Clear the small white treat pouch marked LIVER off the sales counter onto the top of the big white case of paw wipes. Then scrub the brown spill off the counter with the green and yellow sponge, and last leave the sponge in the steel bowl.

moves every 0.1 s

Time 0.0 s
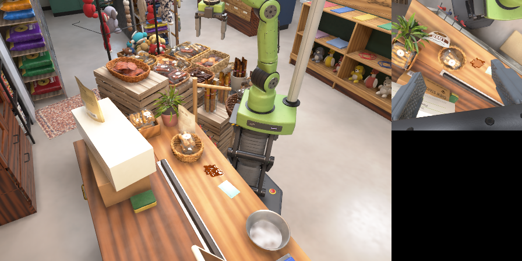C540 R516601523500600500595500470094e571575531

R500499501
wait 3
Re500500495
hold
Re501500493
hold
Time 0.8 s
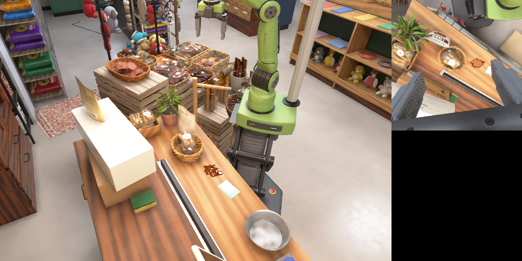C540 R516601523500600500595500470094e571575529

Re500501492
hold
Re498502488
Re497502485
R500501499501499501460e500502485
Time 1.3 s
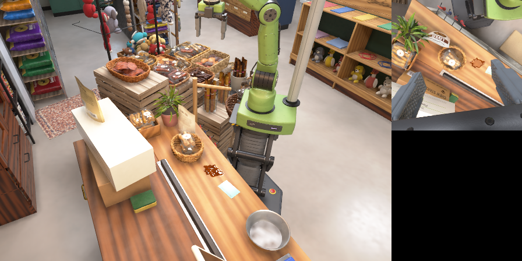C540 R516601523500600500595500470094e571576524

R500506498503497502460
R499513496505495503460
R498518495506492505500
R498522493508490506460
R498525491510489507500
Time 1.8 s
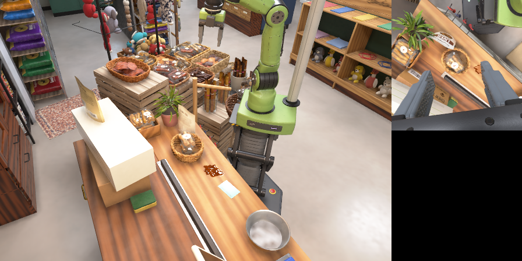C540 R515609521493599508598509481060e578576520

R497528490511488507500
R497529491512487507500
R498529492513487507500
R498529491513487507500
R497529490513488506500
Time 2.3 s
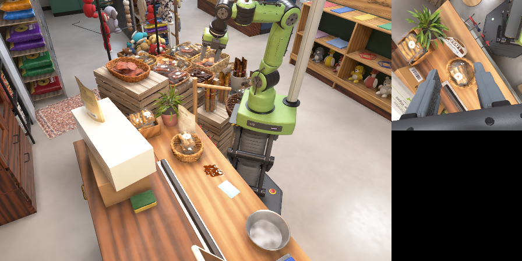C540 R514624516477594526597522506048e587576517

R497529490514488505500e507502494
R497529490514488505500
R497529489514488504500
R497529489515489504500
R497528489515489504500
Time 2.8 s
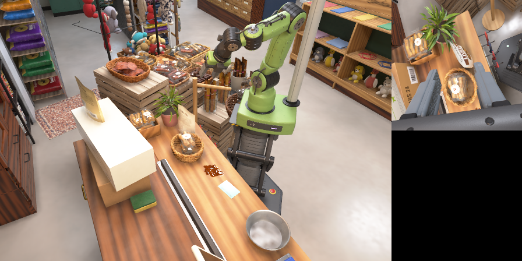C540 R512640511463582543591525532048e591578510

R497528489515489503500
R498528490515490502500
R498529490516490502500
R497529490516491502500
R497530490516491502500
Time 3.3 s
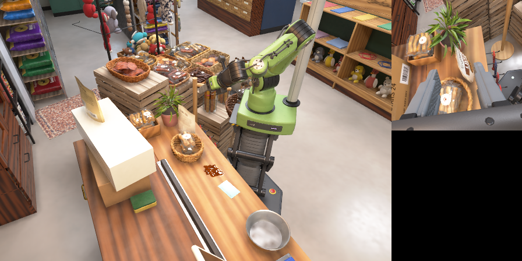C540 R511655505450565557583516554048e595589489

R495535493516492501500
R492541498516493501500
R487546505513494500500
R484548511510495500500
R483546516506497500500
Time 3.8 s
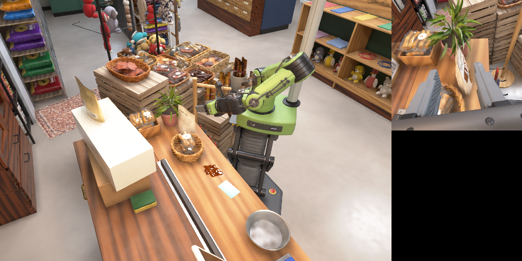C540 R506677505442548566575501566048e591610468

R483542518
R486532516
R490521512e486520490
R495510506
R499502503
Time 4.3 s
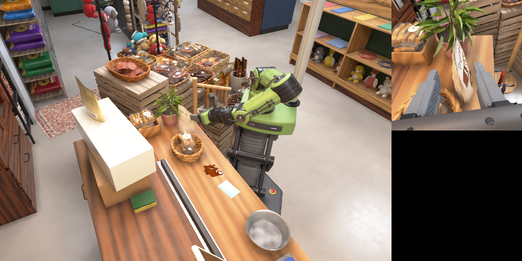C540 R500692511441547566575500566048e583623460

hold
R500499501
hold
hold
hold
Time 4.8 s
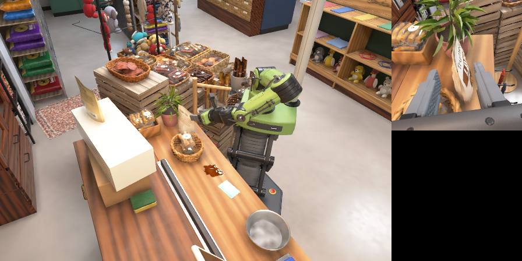C540 R500692511441547566575500567048e582623460

R499498502
hold
hold
hold
R496504505
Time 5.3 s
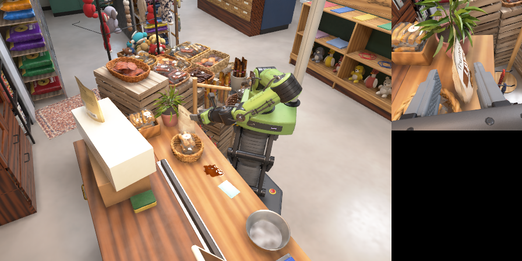C540 R500692511441547566575500567048e582623460

R492510509
R488515513
R487517516
R486518517
R486518517
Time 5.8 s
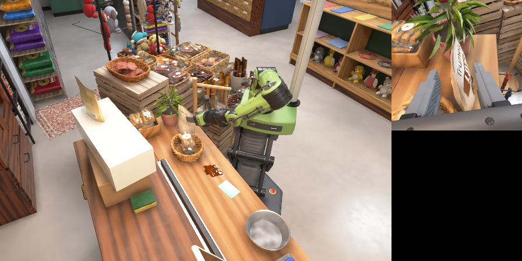C540 R494700517441547566575500566048e574631458

R488515514
R491511511
R495505506
R499501503
hold
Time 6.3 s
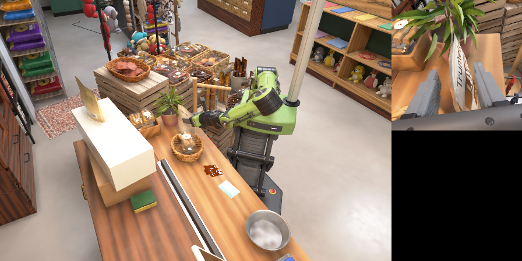C540 R490705522441547566575500566048e567636457

R501499501500500500494
R500499501
hold
hold
R500499501500500500494
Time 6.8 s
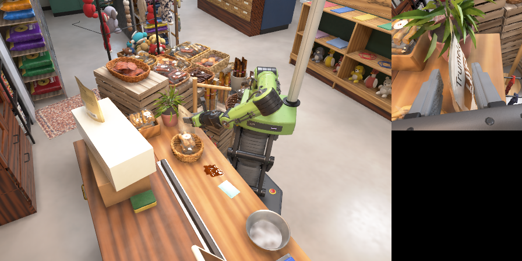C540 R490705522441547566575500566042e567636457

hold
R500499501500500500494
hold
R500500501500500500494
hold
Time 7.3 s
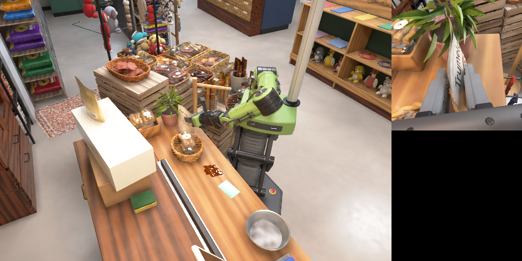C540 R490705522441547566575500566024e567636457

R500499501500500500494
hold
hold
R500499501500500500494
hold
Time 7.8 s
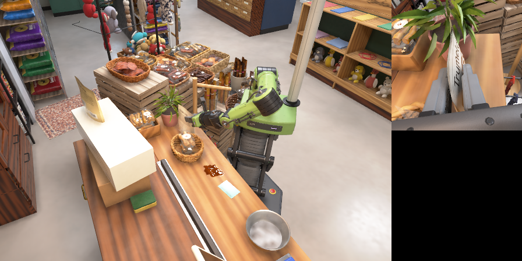C540 R490705522441547566575500566020e567636457

hold
R500499501500500500494
R501498501
R504493498500500500504
R509485495
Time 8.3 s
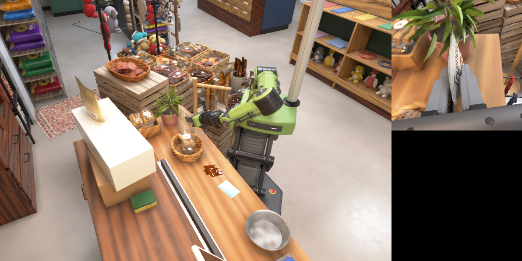C540 R491704521441547566575500567016e568635457

R512476493
R513468494500500500504
R509460496
R504452499
R499448500
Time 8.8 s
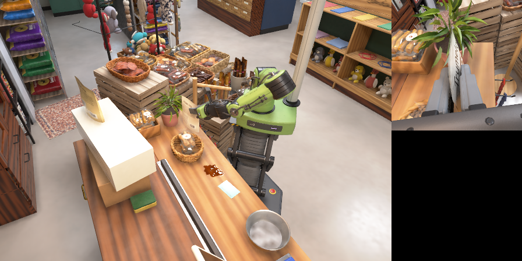C540 R496687518441547566574500567015e577618462

R497447499500498501500e517463522
R492448494500495501500e517467522
R487450490500492501500e513471523
R479454484500488500500
R473460479501484500500
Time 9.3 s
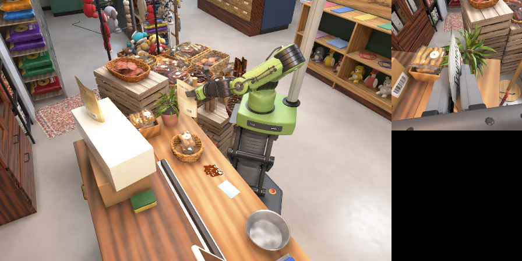C540 R491661513435548559567500574015e584600475

R471465475501482501500
R471469474500482501500
R471470474500481501500
R471470474500481501500
R471470474499481500500
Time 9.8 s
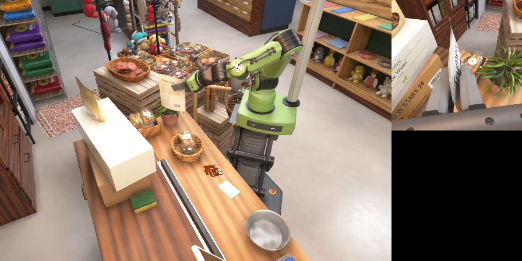C540 R476645500419547535539499592015e582592484

R472470474499482500500
R474472476500483501500
R478476479500485501500
R484482485500489500500
R490487490499492500500
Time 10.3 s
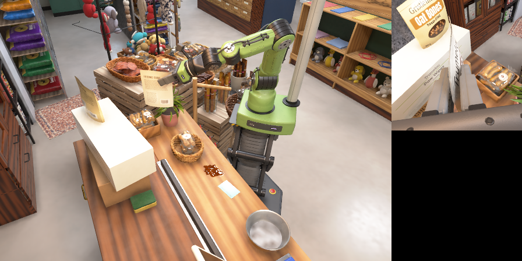C540 R464632488413547512513499599015e576587492

R496493495
R499497499
hold
hold
hold
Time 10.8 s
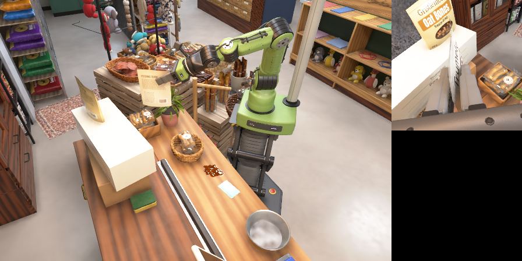C540 R462631486412547508510500600015e576586493

hold
R501499502
R501499503
hold
hold
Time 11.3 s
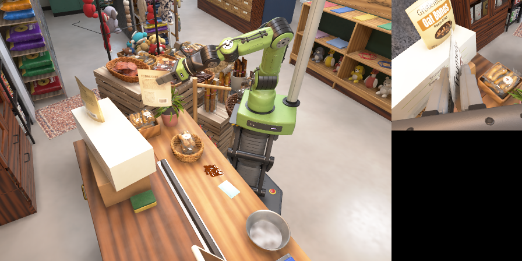C540 R463631487412547509510500600015e576586493

hold
R496499495500498500500
R490499487500495500500
R482499477500492501500
R476500469500490501500
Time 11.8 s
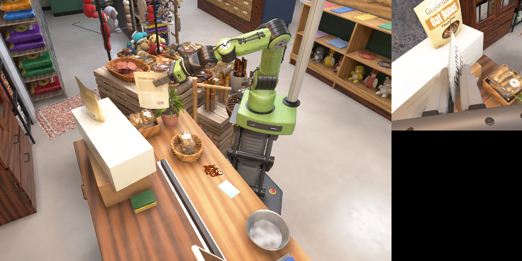C540 R459631481412547503504500600015e572587491

R471500463500488501500
R468499459500486501500
R467499457500485501500
R467499457500485501500
R468499457499486501500
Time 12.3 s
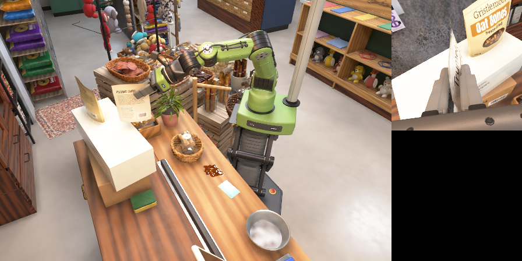C540 R442631460413546483481499598015e556596486

R469498458499486501500
R473499463499487501500
R478501471500490501500
R485505480499493501500
R491509488499496500500
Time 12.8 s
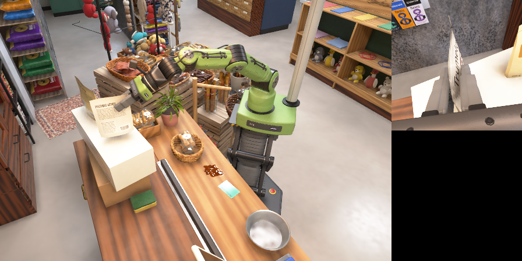C540 R429633442417546467463500593015e537608488

R496511494499498500500
R499511498500499501500
R501506499
R501502501
hold
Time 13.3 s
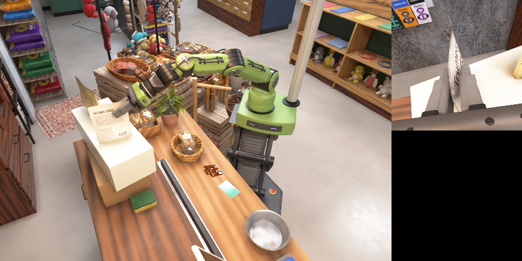C540 R428637440418545465461500592015e535611487

hold
R500500501500500499540
hold
R501499501500500500500
hold
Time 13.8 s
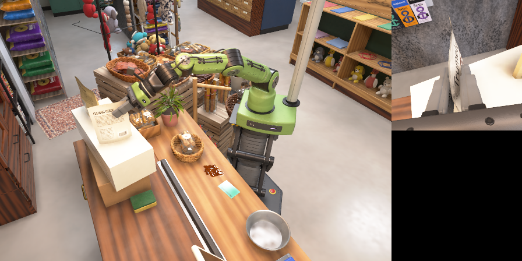C540 R428638440418546465461500592015e534611487

hold
hold
hold
hold
hold
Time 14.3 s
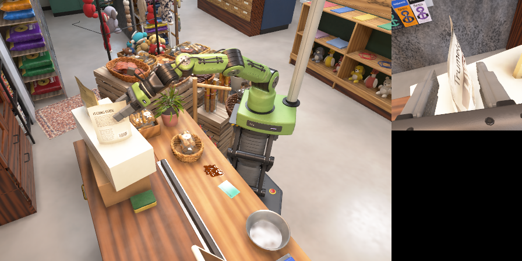C540 R428638440418546465461500592055e535611487

hold
R501499501
hold
R501499500
hold
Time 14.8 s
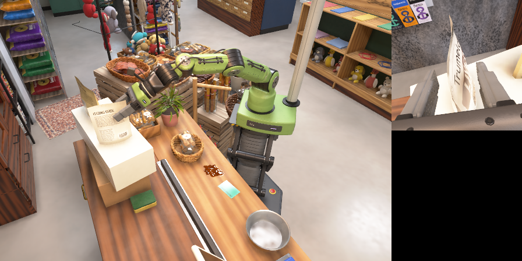C540 R428638440418546465461500592055e535611487

hold
hold
R509494505
R517490508
R527483511
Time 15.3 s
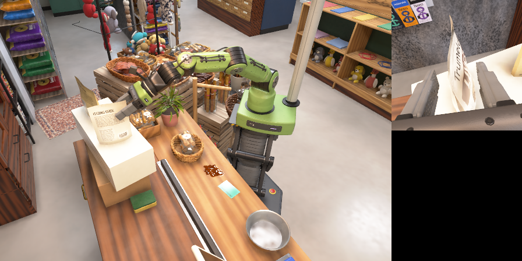C540 R430636442418545465461500592055e538608486

R534481513
R536483513
R535491510501500500539
R531503503
R528515495501500499500
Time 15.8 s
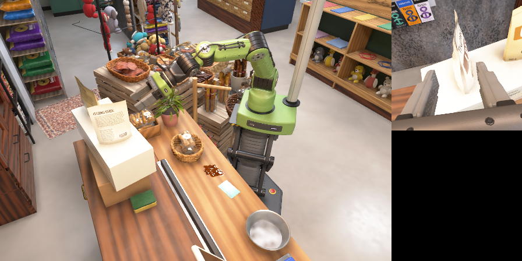C540 R447631446418545465460500592055e556595487

R525528487502500499500
R524537483502500499500
R524542480502499499500
R525543480502499499500
R524544480503499499500
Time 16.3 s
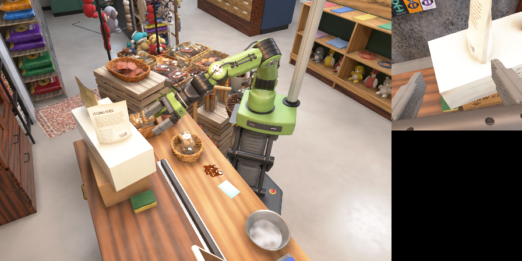C540 R460650437419548465459497591094e565599479

R523544480
R521545481502500499500
R519547482502500499500
R516548483502499499500
R513549485502499499500
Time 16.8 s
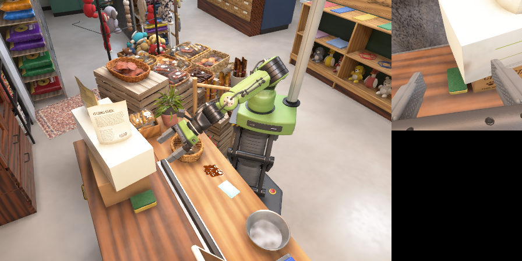C540 R471674427420550467458494591094e570612467

R511549486
R509550486501499500500
R506551486502499499500
R502549487502499499500
R493544488
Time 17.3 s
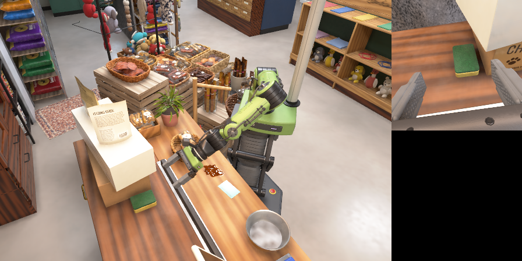C540 R474701419421552467457492590094e570632458

R484538488
R474530488501500500500
R469522489
R472514492
R480508495
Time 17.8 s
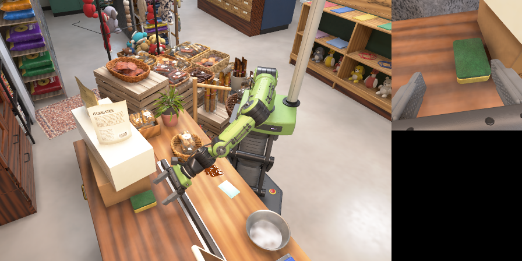C540 R462716413421553468457491590094e557650458

R490502498499499500500
R497499500
hold
hold
hold
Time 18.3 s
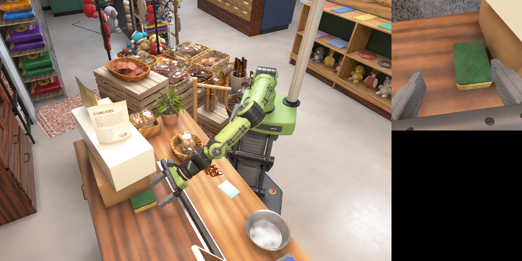C540 R460717412422553467456491590094e554652459

hold
R499498501
R499497501
R499498501
hold
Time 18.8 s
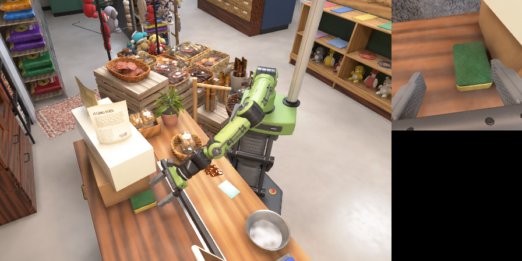C540 R460717412422553467456491590094e554652459

hold
hold
R494502501
R487506501
R481510501
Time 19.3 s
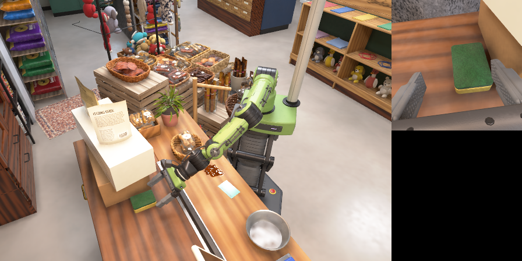C540 R457719412422553467457491590094e551655460

R480512500499500500500
R485514501
R490515501
R494514499
R496512500
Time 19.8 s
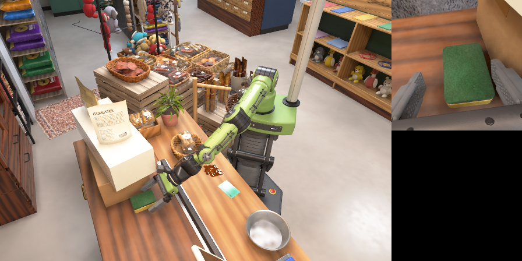C540 R450726411422553467457492590094e543666465

R498507500
hold
hold
R501498501500500500460
R500498501500500500460
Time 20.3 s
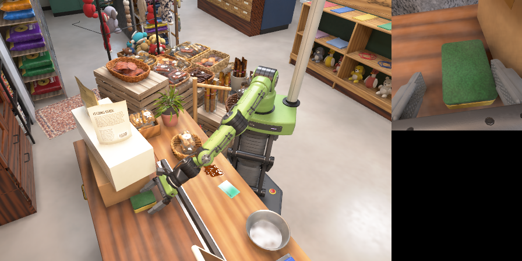C540 R449729411422553467457492590094e541669467

R500498501500500500460
R500498502500500500460
R501499501500500500471
R501499501
hold
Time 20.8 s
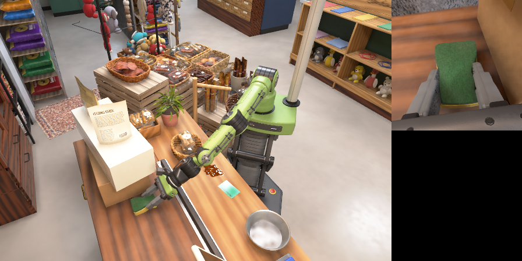C540 R449728411422553467457492590045e541669467

hold
hold
hold
R505492500
R510482499
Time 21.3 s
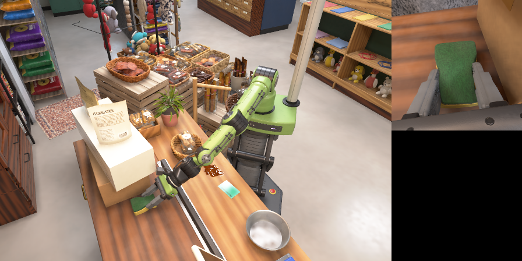C540 R449727411422553467457491590045e542667466

R516470498499501500500
R520464500499503500500
R522469503499508499500
R522479507499513499500
R521489510498516499500
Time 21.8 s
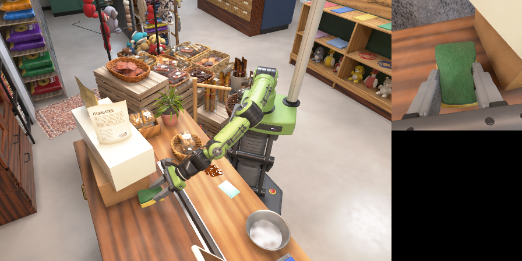C540 R459714411419553474466494594045e554652459

R521493512498518499500
R520495514498520500500
R521495514498520500500
R522495514498520500500
R520494513497518500500
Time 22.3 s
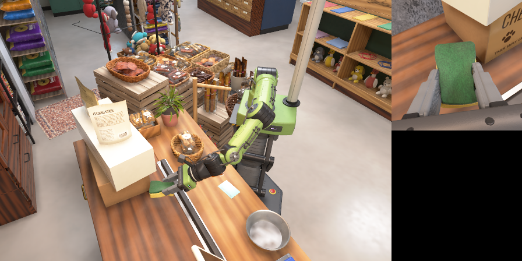C540 R470711417415553499498498600045e564651456

R516496511498515500500
R511497509499511500500
R506498505
R502499502500502500500
hold
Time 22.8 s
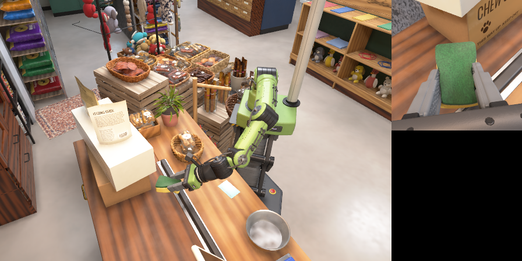C540 R475710420416553512514500599045e566653455

hold
hold
hold
R505499506500503500500
R510500511500507500500
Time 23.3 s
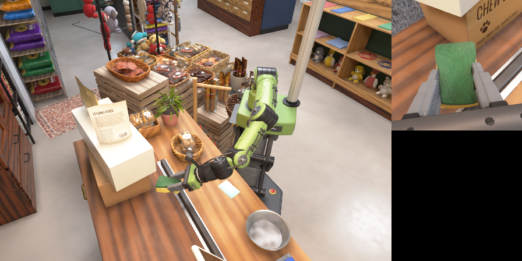C540 R475710421416553513515500599045e566653455

R517500517500512500500
R523501521500516500500
R527501524501519500500
R528502525501520500500
R528504526501520499500
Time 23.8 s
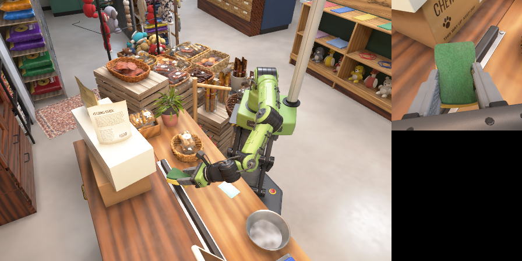C540 R487711431423553536542499591045e571656454

R529507526501520499500
R529512526501520499500
R529517525501520500500
R528520524501519500500
R527521522500517499500e496523503
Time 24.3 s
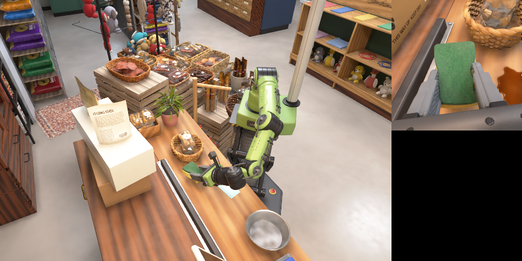C540 R502719443440553560570498572045e572663455

R524522519500512499500e501517503
R521522516e507511500
R521518514500502500500e513503499
R523513513e516495498
R528506515e518485496
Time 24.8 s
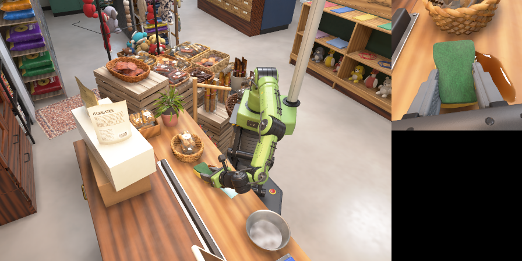C540 R513728450447553566577498564045e577666455

R533503518e521477497
R537501520
R536501520
R530500519
R520500518
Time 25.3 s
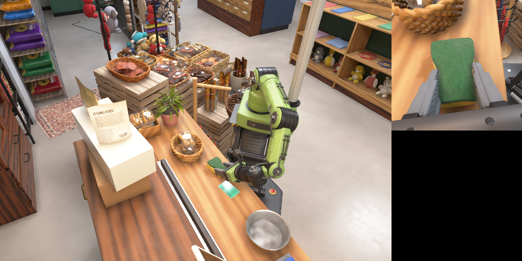C540 R530729459446553566577498564045e586654453

R508501517
R497501515
R487500508
R478500500
R469501491
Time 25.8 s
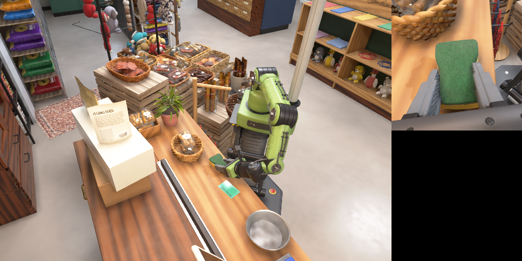C540 R528729464447553566577497564045e583651454

R464501486
R461501483
R463501483
R471501485
R481500489
